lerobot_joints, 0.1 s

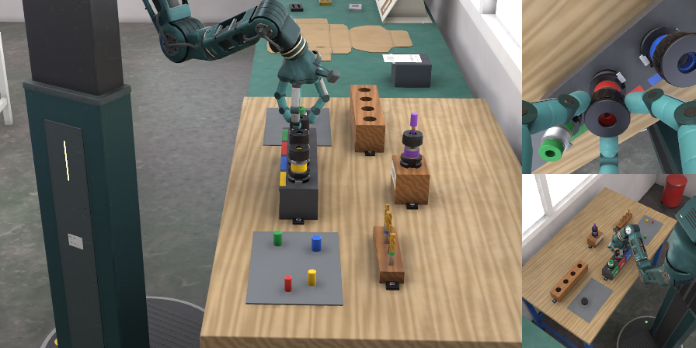R joints 97 25 92 33 -93 132, 84 -465 143, 0 1 -100, -77 64 1, 36, tips 0 -28 151, 22 13 151, -23 13 151. Torso joints 796. Base. Camera -1470 -1361 849, 76 49 -42, 54 -84 -1
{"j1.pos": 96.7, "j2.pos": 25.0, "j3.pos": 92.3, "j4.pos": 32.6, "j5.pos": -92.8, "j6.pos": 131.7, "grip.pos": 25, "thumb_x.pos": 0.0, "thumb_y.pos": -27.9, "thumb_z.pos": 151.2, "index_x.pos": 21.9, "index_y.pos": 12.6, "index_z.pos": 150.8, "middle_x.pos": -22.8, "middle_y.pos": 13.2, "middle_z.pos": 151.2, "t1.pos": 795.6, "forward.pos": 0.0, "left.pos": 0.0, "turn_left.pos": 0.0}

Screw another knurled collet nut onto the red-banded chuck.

{"j1.pos": 93.3, "j2.pos": 21.7, "j3.pos": 98.0, "j4.pos": 16.9, "j5.pos": -83.9, "j6.pos": 156.3, "grip.pos": 14, "thumb_x.pos": 0.0, "thumb_y.pos": -13.9, "thumb_z.pos": 146.2, "index_x.pos": 5.9, "index_y.pos": 3.6, "index_z.pos": 142.8, "middle_x.pos": -5.8, "middle_y.pos": 3.2, "middle_z.pos": 143.2, "t1.pos": 795.8, "forward.pos": 0.1, "left.pos": 0.0, "turn_left.pos": 0.0}
